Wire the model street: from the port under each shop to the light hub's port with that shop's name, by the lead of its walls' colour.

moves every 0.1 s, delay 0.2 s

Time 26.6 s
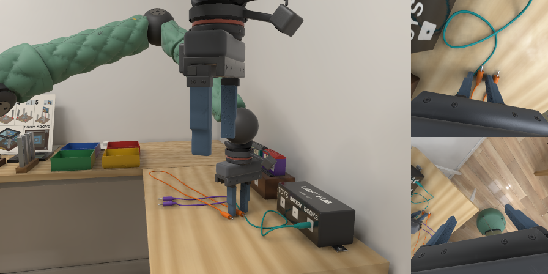C510 R502520351500600500470500405110e426480251 L519581441500600500418500443029e456455526

hold
hold
hold
L499496500
L499492500
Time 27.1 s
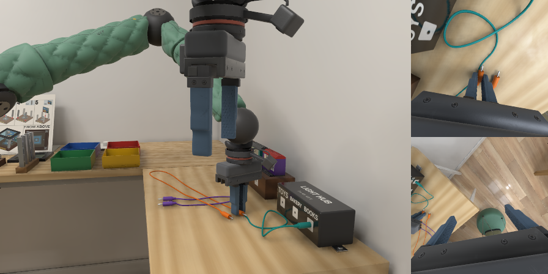C510 R502520351500600500470500405110e426480251 L519581441500600500418500443011e456455526

L498483503500498500500
L497475508500497500500
L495474522500492500500
L493480537501487500500
L491488552501482500500
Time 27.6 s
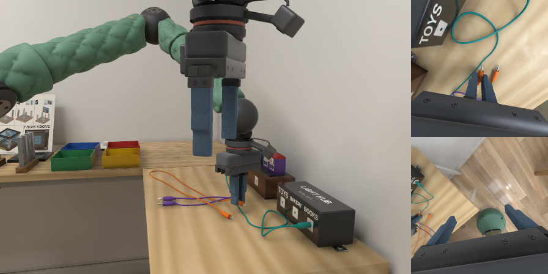C510 R502520351500600500470500405110e426480251 L518573446500600500422500438011e450453532

L490494562501479500500
L489497565501478501500
L490496564501478501500
L490496558501480500500
L491496551501483500500e471521525
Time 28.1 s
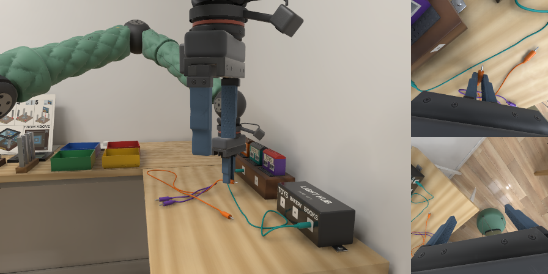C510 R502520351500600500470500405110e426480251 L513570480499600499452499412011e428462555

L492497547501484500500e475513518
L493497545501485501500e483489505
L492496545501485501500e486474498
L492494547502484500500e485477499
L490496553501482500500e481486503
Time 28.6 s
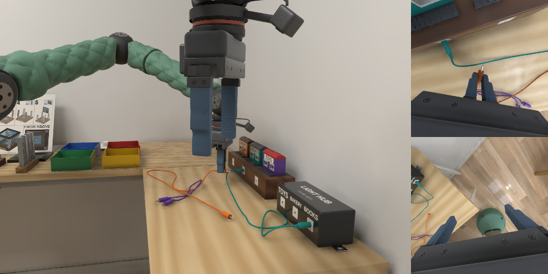C510 R502520351500600500469500405110e425480250 L510570502498600499476499403011e412464565

L490497556500481500500e482489503
L492498559500480501500e485490502
L494500557501481501500
L503504544501486501500
L512508530501491500500
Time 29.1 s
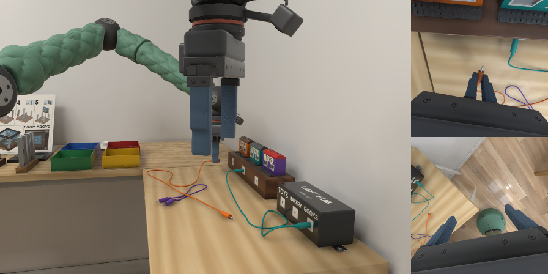C510 R502520351500600500470500405110e425480251 L506569532498600499511499401011e400454566

L517510516
L516508507
L510503503
L504499500
L501497499500499499500
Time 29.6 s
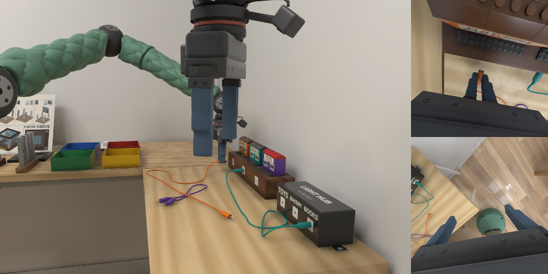C510 R502521351500600500470500405110e426480251 L514574541497600499519500402011e404462568

hold
L499498499500500500500
hold
hold
L501498500
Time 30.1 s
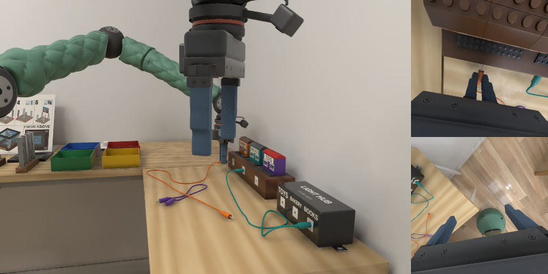C510 R502520351500600500470500405110e425480251 L514574541498600499520500402011e404462568

L503497500e509510500
L504498500
L504498500
L504498501
L504497501
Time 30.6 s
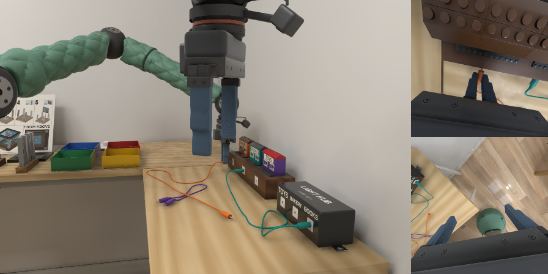C510 R502520351500600500470500405110e425480251 L517574541498600499519500402011e405463567

L502498501501500499500
hold
hold
L504498501
L507498501
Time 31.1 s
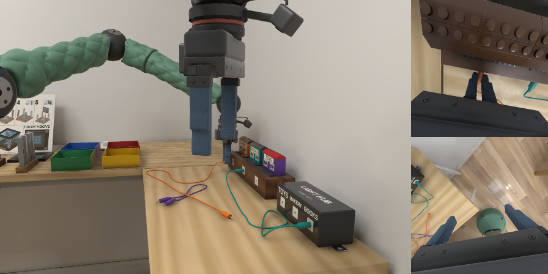C510 R502520351500600500470500405110e426480251 L518574541498600500519500402011e406465568

L509498502
L510499502
hold
hold
hold
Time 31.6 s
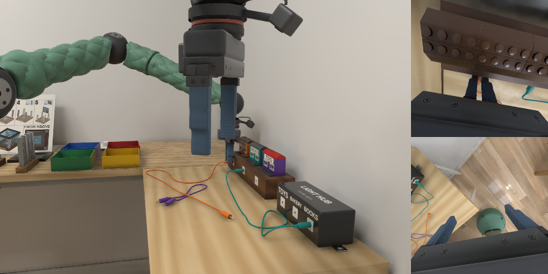C510 R502520351500600500470500405110e426480251 L520574542496600500519500402011e408468568

hold
L501499501
L498499500
L497499500
hold
L498498499
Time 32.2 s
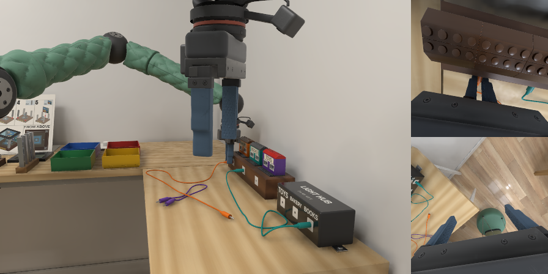C510 R502521351500600500469500405110e426480251 L520574542498600500520500402011e407467568

hold
L498498499500500500518
hold
hold
hold
hold
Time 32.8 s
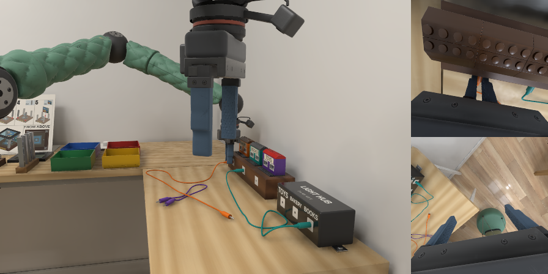C510 R502520351500600500470500405110e425480250 L520574542498600500520500402029e407467568

hold
L498496499
L497492498500501500500
L495485493500502500500
L493481486500504499500
L492482471500509499500e505497497
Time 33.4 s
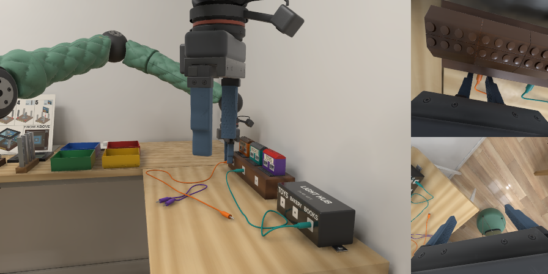C510 R502520351500600500470500405110e425480250 L519572541498600500519500402029e406465568

L492487456500515499500e511503496
L493493443500519499500e516511497
L494497438500521499500e521514496
L494498435500521499500e527511492
L494499433500522499500e531505487
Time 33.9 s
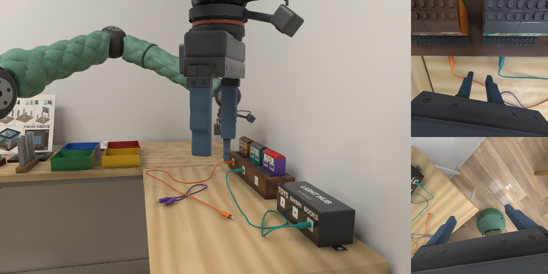C510 R502520351500600500469500405110e425480251 L516567514500600501487501401029e409463566

L494498434499522499500e534498482
L493498433499522499500e537489476
L494498434499522499500e539484471
L494498434499522499500e541481466
L494499434498522499500e542480461
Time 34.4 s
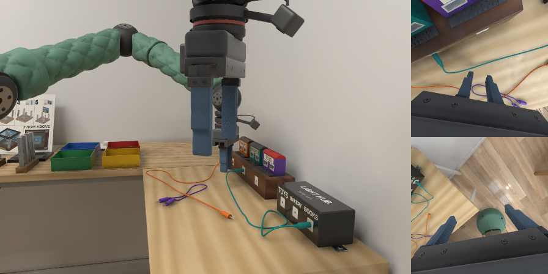C510 R502520351500600500470500405110e426480251 L513567482501600501453501412029e424459557

L494499434498522499500e542481459
L494500434499521499500e542485457
L495501439499518499500e540488457
L495504449499514500500
L496506462499509500500
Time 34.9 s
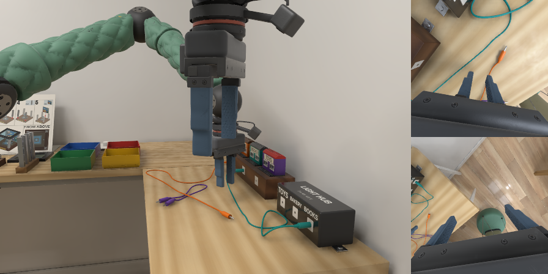C510 R502520351500600500470500405110e426480251 L511568449502600499424501436029e442449537

L497506478499504500500
L499502490
L499499497
hold
hold
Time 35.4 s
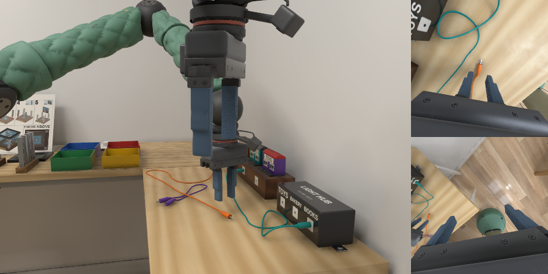C510 R502520351500600500470500405110e426480251 L510570438502600498418500442029e449447528

hold
L500504499
L500511499
L500520500
L501525500499499499500
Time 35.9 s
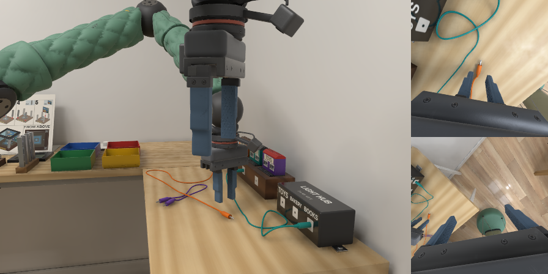C510 R502520351500600500469500405110e426480251 L510574437502600498418500442029e451448528

L500520500
L499510499
hold
hold
hold
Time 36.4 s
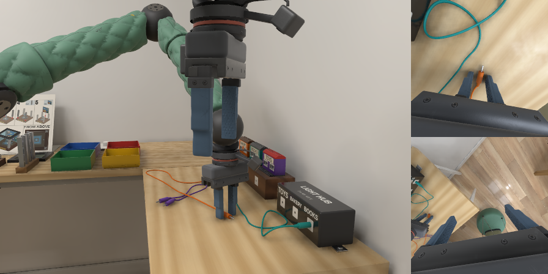C510 R502520351500600500470500405110e426480251 L511582437503600497419500441029e454451526

L499498500500500500471
hold
hold
hold
hold
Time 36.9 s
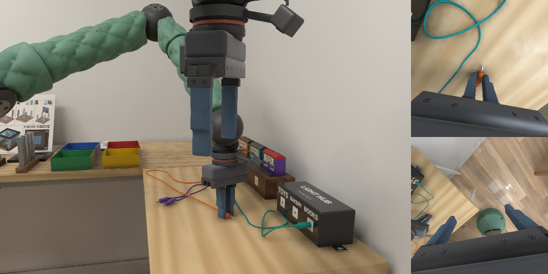C510 R502520351500600500470500405110e426480251 L511582437503600497419500441010e454451526

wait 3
L499496499
L499492499
L499484499500498500500
L501477498500496500500
L506476493501488500500
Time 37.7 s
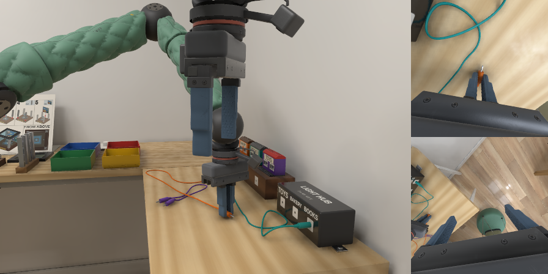C510 R502520351500600500470500405110e426480251 L511579437503600497420500441010e453450527

L511479488501479500500
L518485482501469500500
L522492480500462500500
L524495477500458500500e523501467
L524496478500458499500e523507471
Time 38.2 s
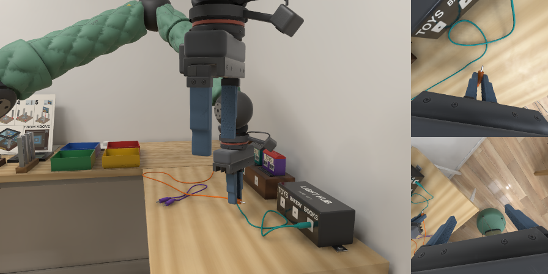C510 R502520351500600500469500405110e426480251 L519570431503600499452501412010e456442516

L524498481500462499500e523513476
L524499484499466499500e522517479
L525504490499476500500e521518480
L525508496500486500500e519516480
L521508500500493499500
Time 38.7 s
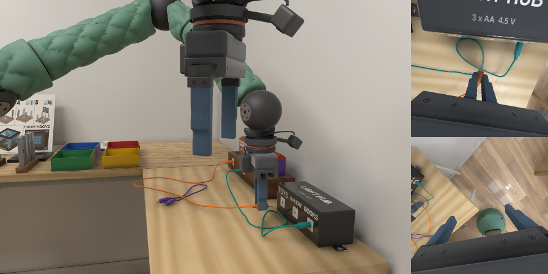C510 R502520351500600500470500405110e426480251 L534571421503600501517500401010e465446506

L516507502
L509503502
L504499501
L500498500
hold
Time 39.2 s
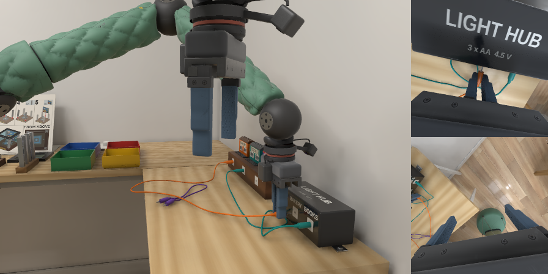C510 R502520351500600500470500405110e426480251 L540574422504600501521500402010e468449503

hold
hold
L501498500
L503498501500500501500
L505498501
L505498501
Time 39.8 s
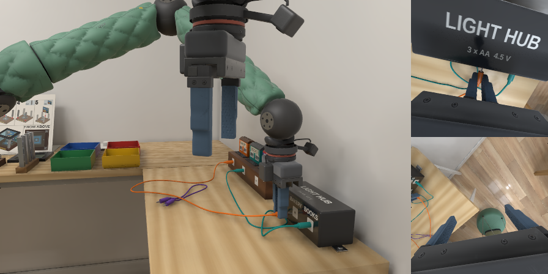C510 R502520351500600500470500405110e426480251 L541574422503600501520500402010e468450503

L504498501
L504498501
L504499501
hold
hold
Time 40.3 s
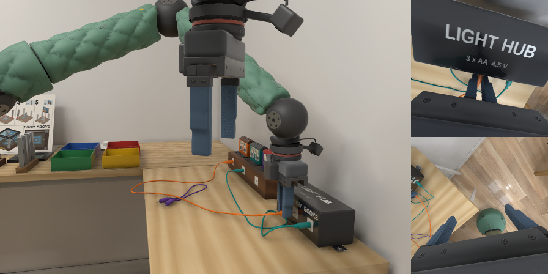C510 R502520351500600500470500405110e426480251 L544574423503600501520500402010e469451502

hold
L503499501
L506499501
L508499502
L510499502
hold
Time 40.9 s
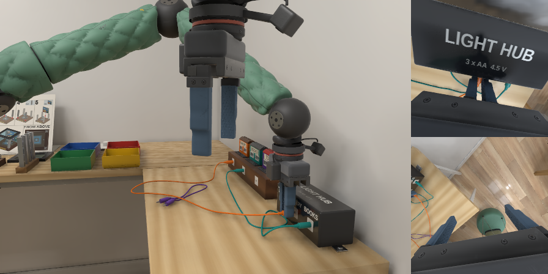C510 R502520351500600500470500405110e426480251 L545574423502600501521500402010e470452502

hold
L502499501
L499499500
L498499500
hold
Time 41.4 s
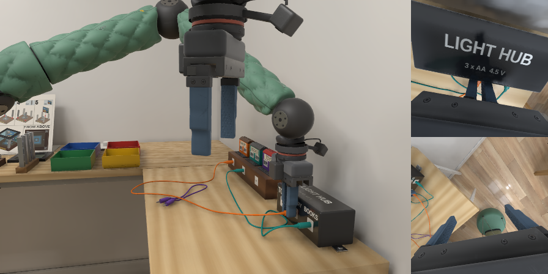C510 R502520351500600500470500405110e426480251 L546574423502600501520500402010e470452502

L498498500
hold
L498498500500500499518
hold
hold
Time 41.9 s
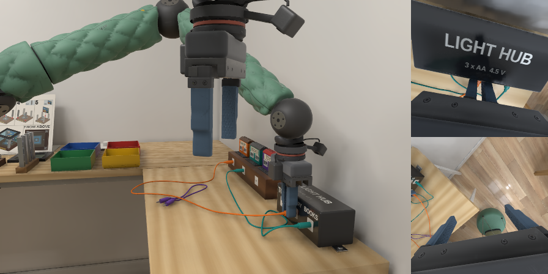C510 R502520351500600500470500405110e426480251 L546574423503600501520500402010e469452502

hold
hold
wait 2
L498496499
L497493499
L493486500500503500500
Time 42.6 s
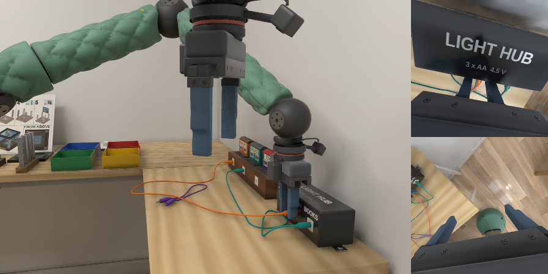C510 R502520351500600500470500405110e426480251 L545574423503600501520500402028e469451502

L487481503500508500500
L477482508500518500500
L468487513500528500500
L461493518500536500500
L457496520500541500500
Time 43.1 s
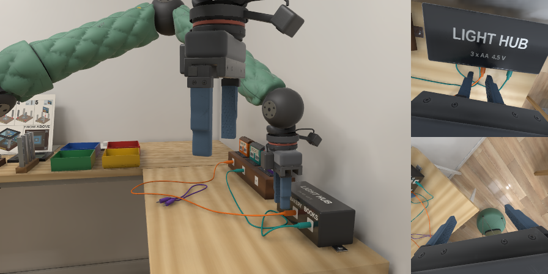C510 R502520351500600500470500405110e426480251 L538568426504600500502500400028e463449512

L456498521501544501500
L456498521501544501500
L456498521500543500500
L455499522500544500500
L455499522500544501500
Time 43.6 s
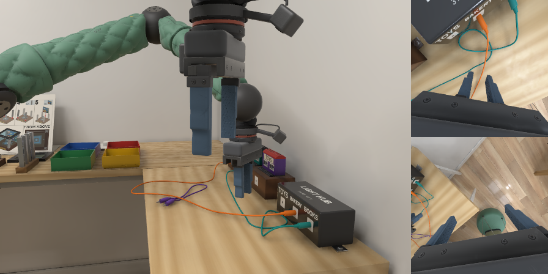C510 R502520351500600500470500405110e426480251 L516567436503600498432500427028e449456534

L456498522501543501500
L456498521501543500500e474527533
L455499521500543500500
L457500521500541501500
L459501520501537501500
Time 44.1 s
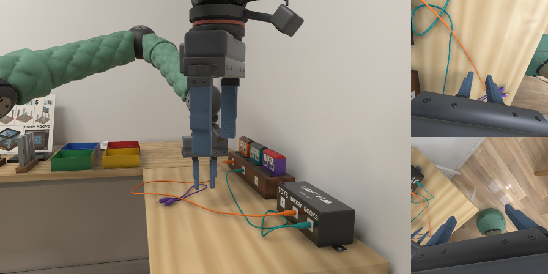C510 R502520351500600500470500405110e426480251 L493567448501600497400501498028e432470556

L465505517501527501500
L473507513500516500500
L483505508500507500500
L490503504
hold
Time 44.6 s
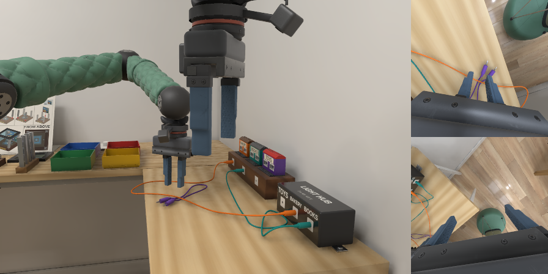C510 R502520351500600500470500405110e426480251 L475569457499600497412500547028e418488568

hold
hold
hold
L498504500500502500495
L498511499500504500488e509494495
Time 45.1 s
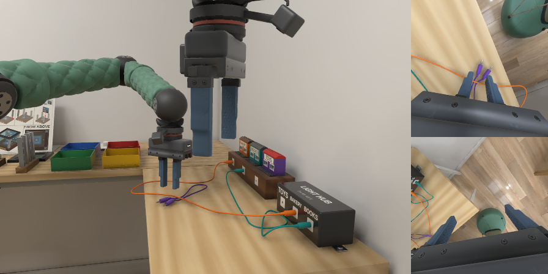C510 R502520351500600500470500405110e426480251 L474570458498600497412500547028e417489568

L498520498500506500500e514492491
L499525498500506500500e516489490
L499520498e515490490
L499511499
L498505500500500499484
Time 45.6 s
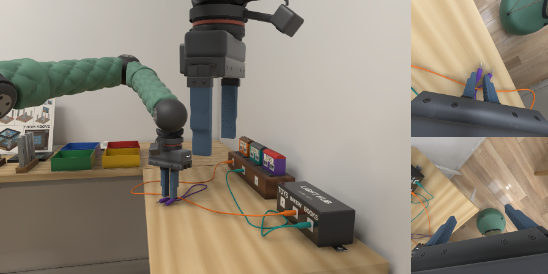C510 R502520351500600500470500405110e426480251 L474579457498600497416499554016e421487566

hold
hold
hold
hold
hold
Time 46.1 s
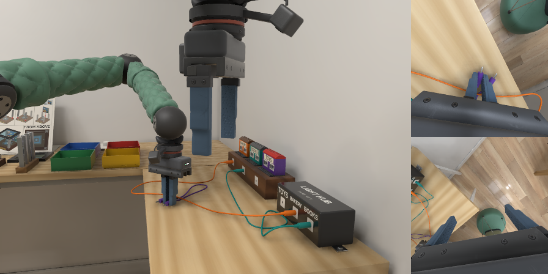C510 R502520351500600500470500405110e426480251 L474581457498600497416500554011e421487566

L499496500
L499491500
L500482501500498500500
L502476502500494500500
L509476505500484500500
L516480508500474500500
